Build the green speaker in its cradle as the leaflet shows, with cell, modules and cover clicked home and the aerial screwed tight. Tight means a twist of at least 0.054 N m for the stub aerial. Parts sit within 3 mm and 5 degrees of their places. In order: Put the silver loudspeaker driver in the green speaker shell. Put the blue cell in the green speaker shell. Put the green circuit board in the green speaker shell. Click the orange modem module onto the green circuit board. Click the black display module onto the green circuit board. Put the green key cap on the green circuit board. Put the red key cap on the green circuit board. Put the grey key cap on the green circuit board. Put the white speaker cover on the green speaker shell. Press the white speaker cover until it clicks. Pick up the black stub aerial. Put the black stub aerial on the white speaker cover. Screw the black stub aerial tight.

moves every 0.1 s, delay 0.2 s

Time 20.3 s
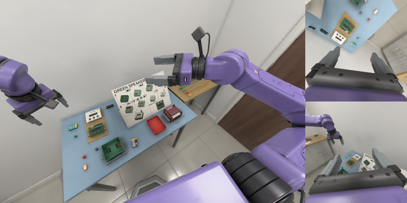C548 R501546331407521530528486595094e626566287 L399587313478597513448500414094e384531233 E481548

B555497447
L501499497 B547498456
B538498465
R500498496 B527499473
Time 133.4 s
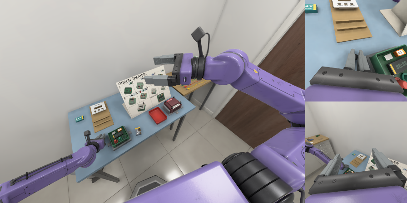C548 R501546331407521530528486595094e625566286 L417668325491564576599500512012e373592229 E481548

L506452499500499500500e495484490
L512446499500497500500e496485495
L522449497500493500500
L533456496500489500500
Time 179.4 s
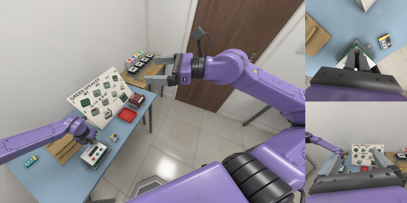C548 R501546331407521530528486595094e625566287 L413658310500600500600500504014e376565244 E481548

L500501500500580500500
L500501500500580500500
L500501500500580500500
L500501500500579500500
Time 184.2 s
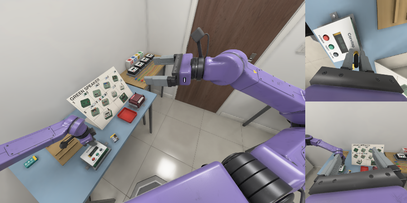C548 R501546331407521530528486595094e625566287 L413658309500600500435500576022e374573241 E481548

hold
L500500500500496500495
hold
L500500500500500500495
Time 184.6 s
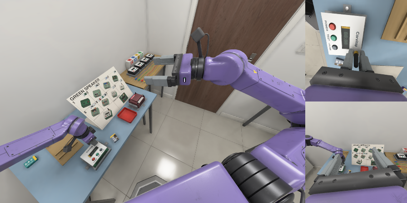C548 R501546331407521530528486595094e625566287 L413658309500600500415500553022e374574241 E481548

L500500500500500500495
L500500500500500500495
hold
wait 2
L500500500500523500500
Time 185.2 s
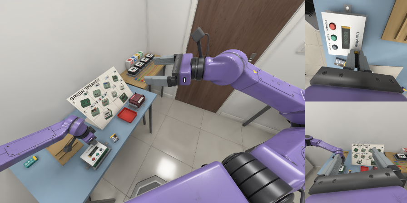C548 R501546331407521530528486595094e625566287 L413658309500600500415500553014e374574241 E481548

L500500500500546500500
L500500500500566500500
L500501500500574500500
L500501500500578500500
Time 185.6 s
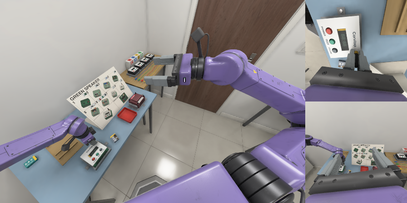C548 R501546331407521530528486595094e625566287 L413658309500600500431500573014e374573241 E481548

L500501500500579500500
L500501500500579500500e501494502
L500501500500579500500
L500501500500579500500
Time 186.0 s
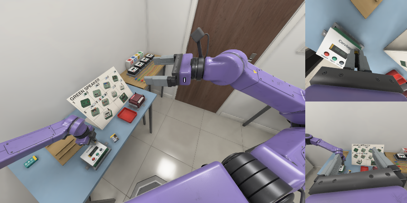C548 R501546331407521530528486595094e625566287 L413658310500600500505500600014e375571242 E481548

L500501500501579500500
L500501500501579500500
L500502500501579500500
L500502500500579500500
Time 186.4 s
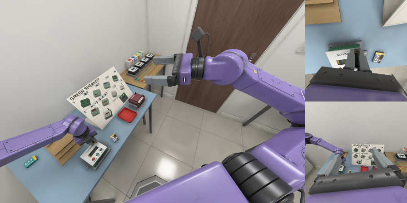C548 R501546331407521530528486595094e625566287 L413658310500600500577500564014e375568243 E481548

L500501500500579500500
L500501500500579500500
L500501500500579500500
L500501500500579500500
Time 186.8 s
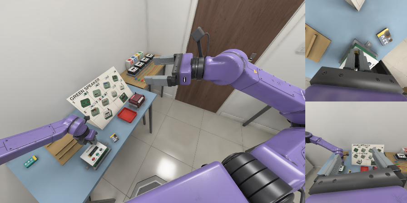C548 R501546331407521530528486595094e625566287 L413658310500600500599500486014e376565244 E481548

L500501500500579500500
L500501500500579500500
L500501500500579500500e501496501
L500501500500579500500
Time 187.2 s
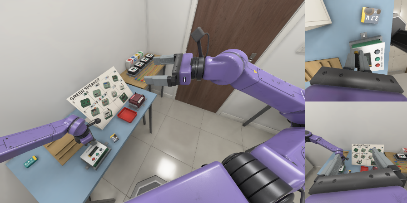C548 R501546331407521530528486595094e625566287 L413658309500600500548500412014e377562246 E481548

L500501500500579500500
L500501500500579500500
L500501500500579500500
L500501500500579500500
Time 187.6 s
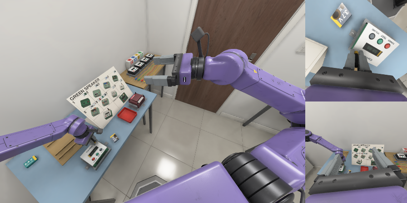C548 R501546331407521530528486595094e625566287 L413658310500600500477500403014e378561246 E481548

L500501500500578500500
L500501500500570499500
L500501500500560499510
L500501500500540500508
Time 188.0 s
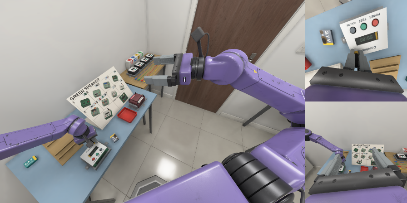C548 R501546331407521530528486595094e625566287 L413658309500600500409500459014e379558247 E481548

L499501500500523500500
hold
hold
hold
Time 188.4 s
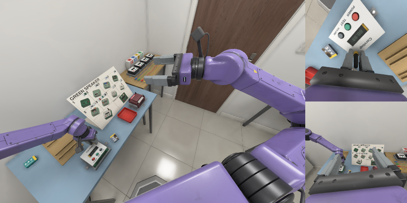C548 R501546331407521530528486595094e625566287 L413659309500600500400500492022e379558248 E481548

hold
hold
L500499500500477500500
L501499500500454500500
L501499500500434500500
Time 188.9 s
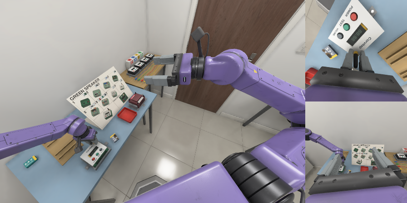C548 R501546331407521530528486595094e625566287 L413659309500600500400500493022e379558248 E481548

L500500499500426500500
L500500499500423500500
L500500500500421500500
L500499500500421500500
